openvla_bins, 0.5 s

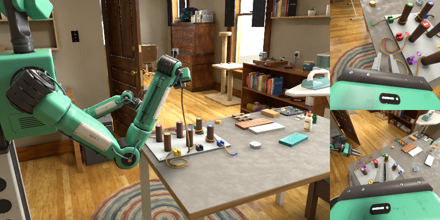R 75 -111 1206, 29 24 93, 95 -18 -25, 6. L -55 49 1615, 79 60 14, -7 32 -95, 22. Base. Camera 1420, -3 -95 -31

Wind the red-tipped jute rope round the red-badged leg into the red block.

127 126 128 128 126 127 0 128 128 128 128 128 128 51 128 128 128
